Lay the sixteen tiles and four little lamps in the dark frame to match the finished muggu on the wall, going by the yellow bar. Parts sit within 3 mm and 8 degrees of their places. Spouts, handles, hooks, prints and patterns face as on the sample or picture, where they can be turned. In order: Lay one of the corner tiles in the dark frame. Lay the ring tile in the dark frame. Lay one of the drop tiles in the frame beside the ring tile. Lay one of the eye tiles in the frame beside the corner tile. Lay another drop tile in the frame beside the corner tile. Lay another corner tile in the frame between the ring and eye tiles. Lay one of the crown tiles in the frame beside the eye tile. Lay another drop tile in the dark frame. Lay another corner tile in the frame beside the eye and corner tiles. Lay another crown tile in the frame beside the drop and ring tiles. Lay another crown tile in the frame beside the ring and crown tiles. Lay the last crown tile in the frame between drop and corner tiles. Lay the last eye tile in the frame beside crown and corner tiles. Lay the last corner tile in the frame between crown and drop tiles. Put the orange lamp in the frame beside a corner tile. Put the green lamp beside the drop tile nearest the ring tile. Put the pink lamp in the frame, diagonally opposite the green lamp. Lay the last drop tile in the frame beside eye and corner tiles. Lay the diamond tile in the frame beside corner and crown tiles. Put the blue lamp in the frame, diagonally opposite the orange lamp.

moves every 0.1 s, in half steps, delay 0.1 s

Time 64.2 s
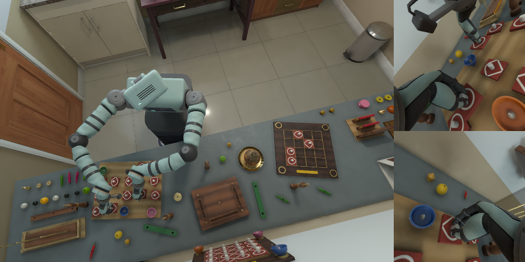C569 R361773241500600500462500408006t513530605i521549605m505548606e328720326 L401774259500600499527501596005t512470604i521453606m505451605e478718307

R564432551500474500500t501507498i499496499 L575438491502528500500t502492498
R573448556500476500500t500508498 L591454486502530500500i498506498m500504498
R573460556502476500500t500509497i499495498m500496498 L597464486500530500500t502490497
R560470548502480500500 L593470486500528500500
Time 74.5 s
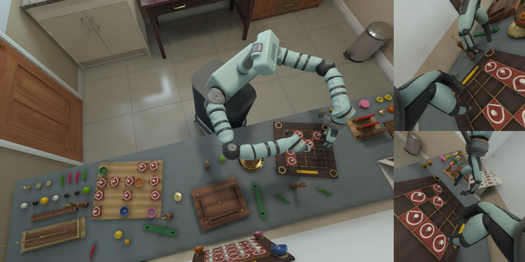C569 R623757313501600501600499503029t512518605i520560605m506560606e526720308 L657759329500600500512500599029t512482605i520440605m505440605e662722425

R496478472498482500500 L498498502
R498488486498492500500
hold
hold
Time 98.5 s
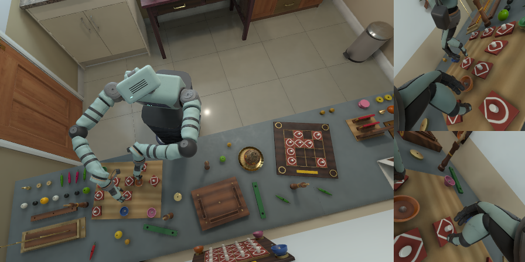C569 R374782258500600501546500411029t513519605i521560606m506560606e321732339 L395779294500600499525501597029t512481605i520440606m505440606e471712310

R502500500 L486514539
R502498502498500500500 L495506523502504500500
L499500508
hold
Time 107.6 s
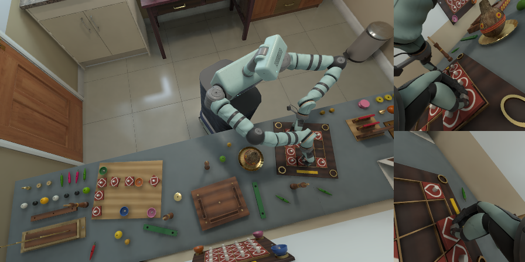C569 R640784308499600498540499408005t514532604i521550605m505548605e557724328 L630784352489599493505508600005t513472605i521455606m505454605e682726434

R492498501497506496500e502498502 L491500497497506490500
R492500501497506496500e502498502 L493500497499506490500
R494502499 L496502499
R496508501 L496508501
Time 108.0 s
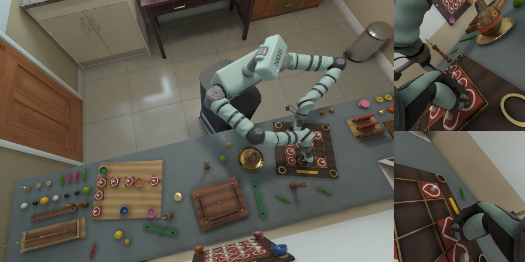C569 R640785308501600497536497407005t514532604i521550605m505548605e557724327 L629785351494599492508509599005t513472605i521455606m505454605e682727432

R496510501 L498510500500500498500
Ri498494498m500497499 L498506500
R496500503
hold
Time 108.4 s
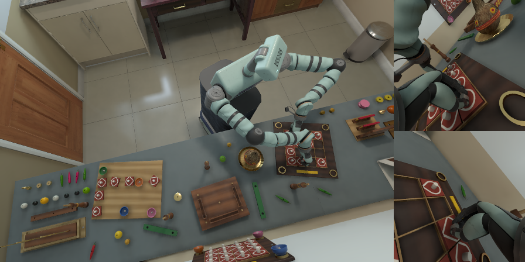C569 R639787308501600497536497407005t514532604i520550605m505548605e557725327 L629787351495600492509509599005t513472605i521455606m505454605e682728432

hold
hold
R498498500t500504499i500497499m500499500 L496500503t501495499i499504499
R498500500t501500500i501500500m500499500 Lt500499500i500501500m500501500
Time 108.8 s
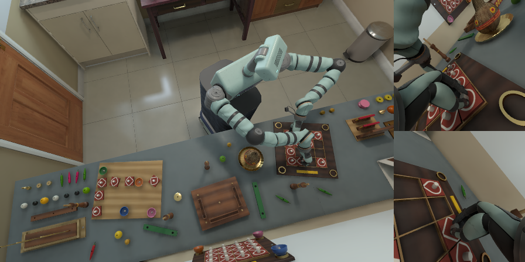C569 R639787308501600497536497407005t514532604i520550605m505548605e557725327 L629787351495600492509509599005t512472605i521455606m505454605e682729432

Rt500499500i500501500m500501500 Lt500501500i500499500m500499500
R496494501t500498500i499502500m500502500 L496494501t500502500i500499500m500498500
R496474503t500498500i499503500m500503500 L498478500t500502500i499498500m500497500e497482496
R494448499500496500500t500497500i500503500m500503500 L498456498t500503500i500497500m500496500
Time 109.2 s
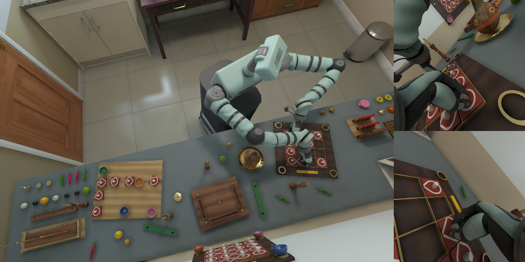C569 R639787308501600497536497407009t514529604i520552605m505550605e557724327 L629787351495600492509509599008t512474605i521453606m505452605e682727432

R480424489500484500500t500491500i500508500m500509500 L500436484t501507500i499489499m500491500
R462416477502472502500t500491500m500509500 L503426465504500497500t501509499i499487499m500489500
R442424462502464502500t499492500i500505500 L507434440506500497500t500505499i499490499
R428438450502462502500 L511446422504502497500
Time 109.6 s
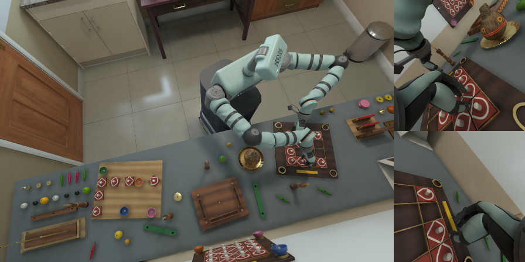C569 R634771304501600498550498413025t513521604i520559605m505558605e544716320 L630773346496600493509507599025t513481605i520442606m505443605e680719427

R423450447504464501500 L511458413504502497500
R428456448504468501500e415492470 L515466411504500497500
R441466458502474500500 L515470411503500495500
R458476474500482500500 L515472411501500496500
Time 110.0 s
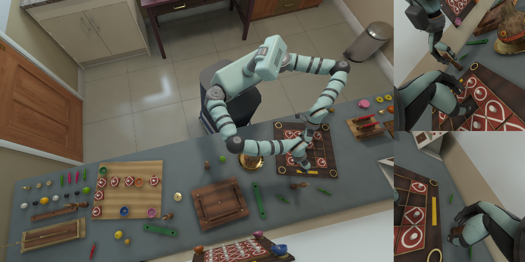C569 R619761293501600500570499429029t513519604i520560606m505560605e525713313 L633765326497600497510503599029t512481604i520440605m505440605e674717412

R476486487500490502500 L516474415501500496500
L514476421
L513482437500500498500
L508488458500500498500
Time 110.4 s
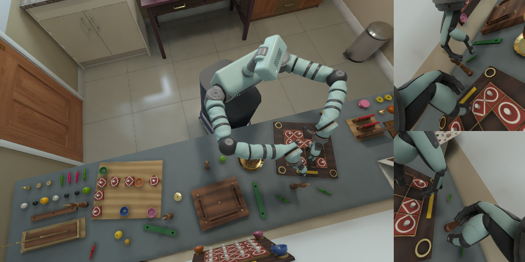C569 R615759290500600500575500434029t513519604i520560606m505560605e522713312 L636760308499600500510500599029t512481604i520440605m505440605e666717399

L503492481
hold
hold
hold
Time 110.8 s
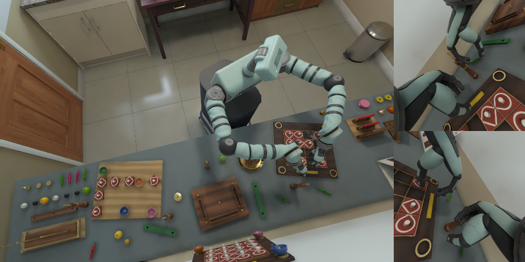C569 R615759290500600500575500434029t513519604i520560606m505560605e522713312 L637759304500600500510500599029t512481604i520440605m505440605e664718397

hold
hold
R500498502 L500496502
hold
hold
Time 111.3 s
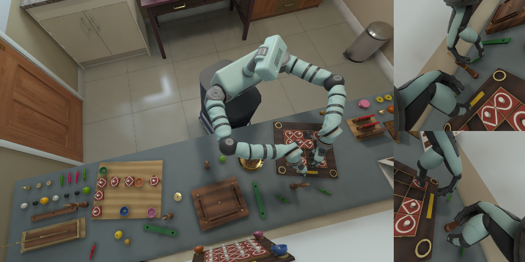C569 R615759290500600500575500434029t513519604i520560606m505560605e522713312 L637759304500600500510500599029t512481604i520440605m505440605e664718397

hold
B500498498
B499491491
B497481482
B495471472
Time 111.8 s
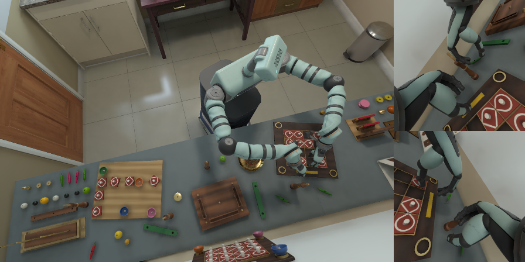C569 R611759288499600500574500432029t513519604i520560606m505560605e515713311 L633759301499600499512501599029t512481604i520440605m505440605e659718392

B493463463
B491455455
B489448448
L499496504 B488442443
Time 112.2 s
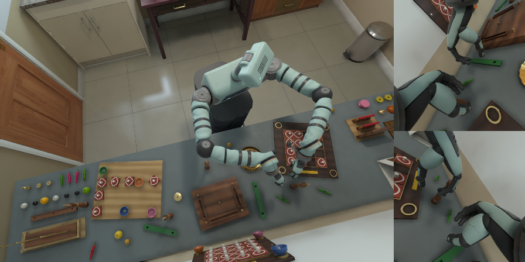C569 R573759275500600500565500424029t513519604i520560606m505560605e478713310 L597759285500600500524500597029t512481604i520440605m505440605e633717370

B487438438
B487436435
B486435434
B486435435
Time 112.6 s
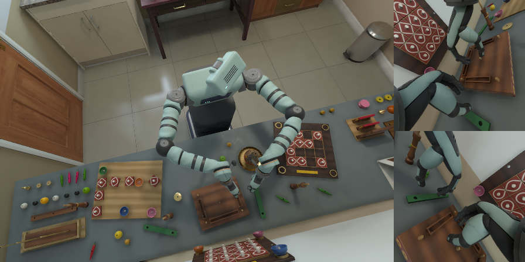C569 R514759263500600500549500413029t513519604i520560606m505560605e427713316 L539759268500600500542500591029t512481604i520440605m505440605e590717345

B487436437
B488440440
B488445444
B490451450
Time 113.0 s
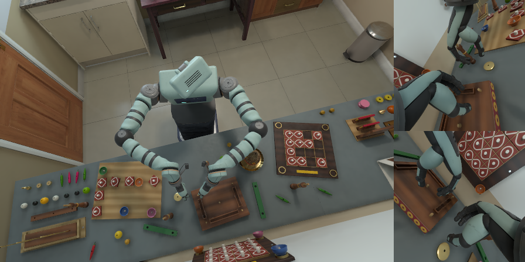C569 R453759263500600500532500405029t513519604i520560606m505560605e379713331 L479759264500600500559500581029t512481604i520440605m505440605e545718330

B492458458
B494466467
B495475476
B497485485
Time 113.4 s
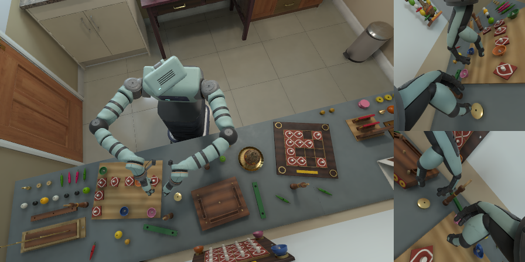C569 R415759270500600500520500402029t513519604i520560606m505560605e354713344 L441759267500600500568500573029t512481604i520440605m505440605e518718325

hold
hold
hold
hold
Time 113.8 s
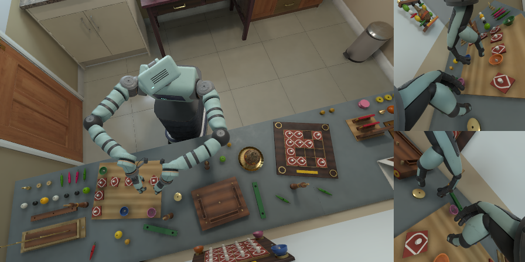C569 R411759271500600500519500402029t513519604i520560606m505560605e351713345 L437759268499600500569501572029t512481604i520440605m505440605e516718325

hold
hold
hold
hold
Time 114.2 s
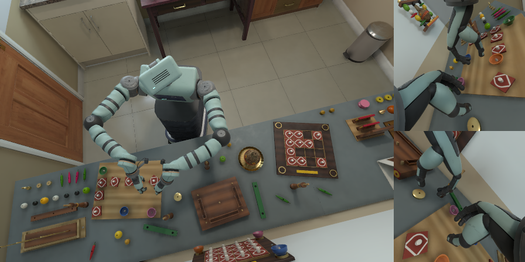C569 R410759271500600500518500402029t513519604i520560606m505560605e351713345 L436759268500600500569500572029t512481604i520440605m505440605e516718325

R483508507500494500500 L483502511
R461522510500486500500 L463508522500502500500
R437538513500480500500 L442512531500504500500
R422546518500474500500 L427518537500504500500
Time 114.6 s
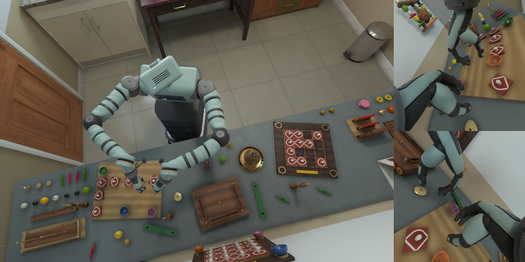C569 R405763272500600500525500403029t513519604i520560606m505560605e344718349 L431761271499600500570500571029t512481604i520440605m505440605e511718324

R416550521500472500500 L427534537500504500500
R418552520500472500500 L434550534500506500500
R420552518500472500500 L457564525
R425546515500472500500 L482570513500502500500
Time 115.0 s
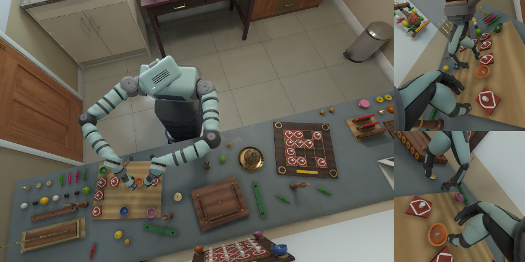C569 R387775276500600500545500411029t513519604i520560606m505560605e331726358 L416770278500600500573500569029t512481604i520440605m505440605e501723322

R443534513500478500500 L497558505
R463522510500486502500 L503542504
R481510507500494502500 L505520503
R497500505500498500500
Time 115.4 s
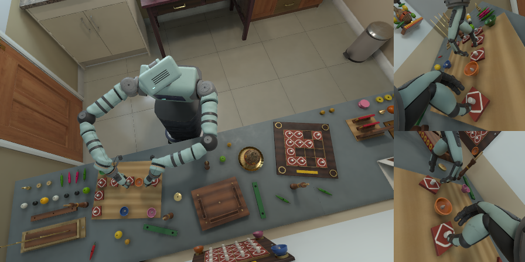C569 R375782278500600500557500418029t513519604i520560606m505560605e327731362 L415782279500600500573500568029t512481604i520440605m505440605e501729322

L502496502
hold
hold
hold
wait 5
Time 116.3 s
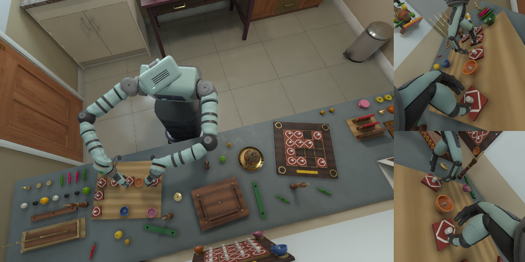C569 R375782278500600500558500418029t513519604i520560606m505560605e327731362 L415782279500600500573500568029t512481604i520440605m505440605e501729322

R503508504t500506500i500494500m500495500 L502508502t500496500i500505500m500505500
R505522503 L502520502
R504524501i500494500m500495500 L502524502t500496500i500505500m500505500e492512499
R502516502t500504500i500494500m500495500 L502518502t500497500i500505500m500505500
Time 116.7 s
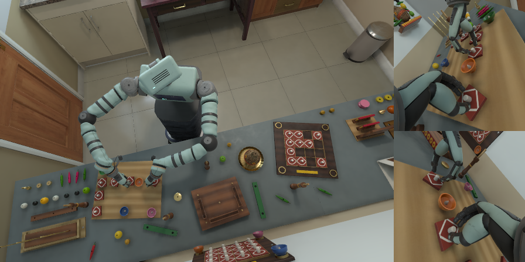C569 R375787278500600500558500418019t513524604i520555606m505555605e327733361 L415787278500600500573500568021t512478604i520444605m505444605e500731322

R500506502t500504500i500494500m500495500 L501506504t500497500i500505500m500505500
Rt500504500i500494500m500495500 Lt500497500i500505500m500505500
Rt500504500i500494500m500495500 L503498504t500497500i500505500m500505500
Rt500504500i500494500m500495500 Lt500497500i500505500m500505500
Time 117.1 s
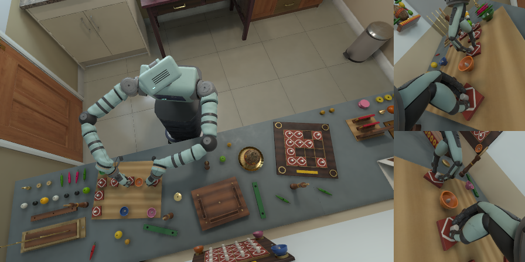C569 R375788278500600500558500418009t513527605i521548606m505550605e327734362 L415788279500600500573500568012t513475604i520450605m505450605e500731322

R502498502t500499500i499498499m500495500 Lt500497500i500505500m500505500
R502494502t500502499i499497499m500499499 L500494502t500496501i500506500m500505500
R503474504t501507498i499496499m500499499 L500476502t501500500i500503500m500502500
R505450503t501510497e503474495 L503456504t501495498i499502498m500502498
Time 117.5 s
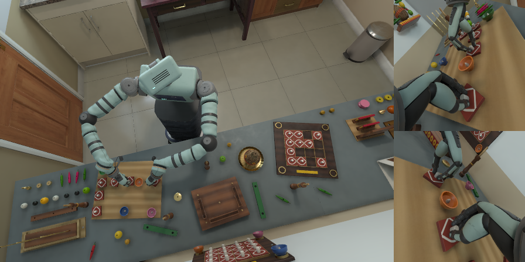C569 R375786278500600500558500418007t513527605i520546606m505548605e327733362 L414786278500600500573500568007t512474605i521454606m505455606e500730322

R512426502500508500500t501507498i499496499 L509434503498502500500t501491497i499503498m500503498
R531412503500516500500m500497498 L518416497m500502498
R557420504500520502500i499495498 L539420492500502500500t500491498i499505499m500503499
R581436502500522500500t501506498 L562434485
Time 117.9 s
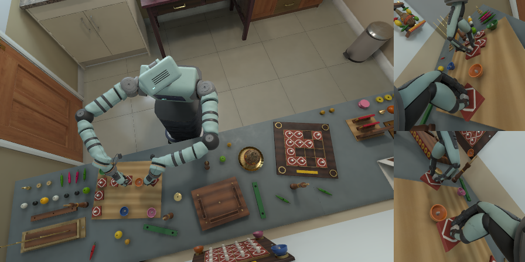C569 R382770278500600500549500413006t513529604i520546606m505548605e329723360 L419771277500600500574500568005t513472604i521453606m505454605e505723322

R597454502500524500500t501508498 L578448478500502500500m500504498
R602464503500524500500t501509498m500497499 L583460475t501493498
R598468504500524500500 L581468476500502500500
R592472504500524500500i498495498 L574472481
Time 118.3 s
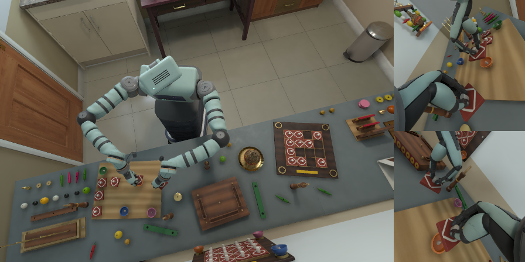C569 R403762278500600500533500405005t513529604i521546606m505548605e340716351 L436762272499600499575501566005t512472604i520454606m505455605e518720325

R573478503500518498500 L559478487
R549484503500512498500 L541484490
R523490503 L519490495
R507496503498502500500
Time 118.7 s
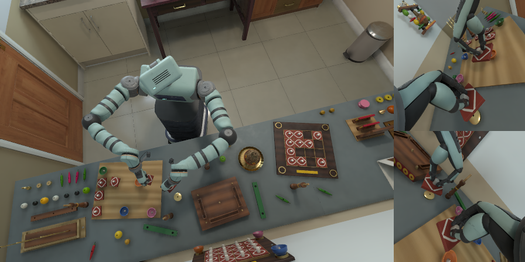C569 R414759278500600500523500403005t512529604i520546606m505548605e349713347 L446759269499600500575501566005t512472604i520454606m505455605e524720327

hold
hold
L501496504500502500500
hold
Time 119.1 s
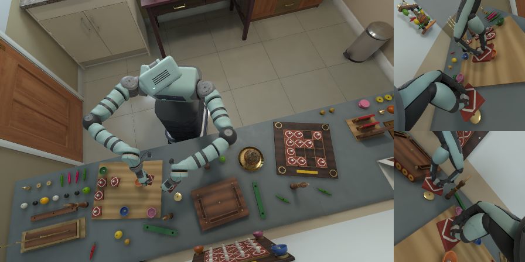C569 R415759278500600500523500403005t512529604i520546606m505548605e349713347 L445759269500600500575501566005t512472604i520454606m505455605e524720327

R498496502
R496498503
hold
hold
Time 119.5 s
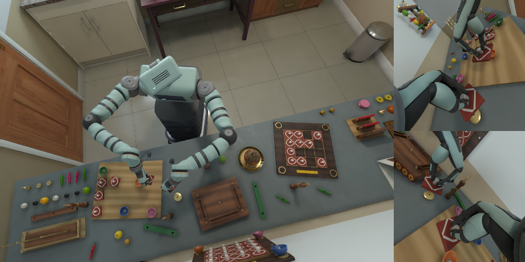C569 R414759278500600500523500403005t512529604i520546606m505548605e349713347 L445759269500600500575500566005t512472604i520454606m505455605e524720327

hold
R500496502 B500502502
B501509509
B503519518
Lt502492498i498505498m500503499 B504529528
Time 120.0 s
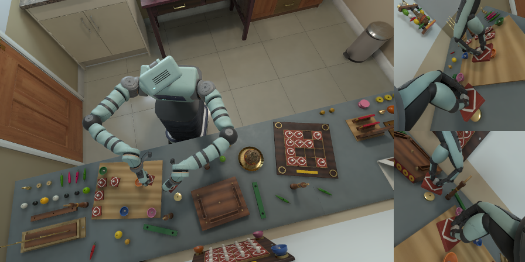C569 R418759277501600499525499403005t512529604i520546606m505548605e355713343 L450758269500600500574500567005t512472604i520454606m505455605e531720328

B504538537
L508498501 B505546545
B505553552
B505559558
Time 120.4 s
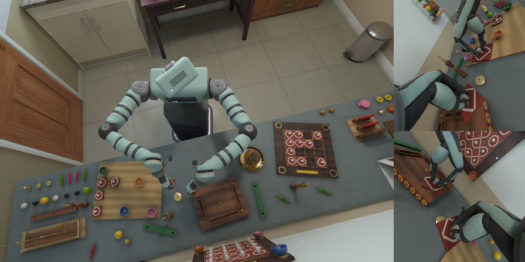C569 R457759271500600500536500407005t512529604i520546606m505548605e388713328 L489759266500600500565500576006t513472604i520454606m506455605e564720336

B506563562
B506565564
B505566565
B505566565
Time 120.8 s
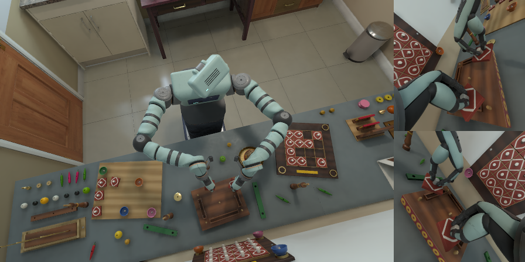C569 R516759272500600500553500415005t512529604i520546606m505548605e438713314 L549759273500600500550500587006t513472604i520453606m506455605e609720357

R497494507500500500500 B506564563
B506560559
R496496501 B505556554
B505549548
